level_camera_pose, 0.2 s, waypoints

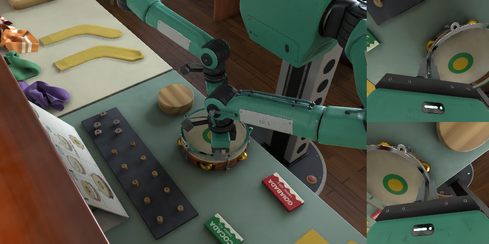R 85 798 870, 0 100 -1, -2 1 100, 8. L 88 800 664, -1 100 1, -1 -1 100, 8. Base. Camera 877, -1 71 71, 100 1 0
R521699467500600499498501600008 L522700416499600501499499600008 B500500500

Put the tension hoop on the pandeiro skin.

R521701468500600499498501600005 L522701415499600500498500600006
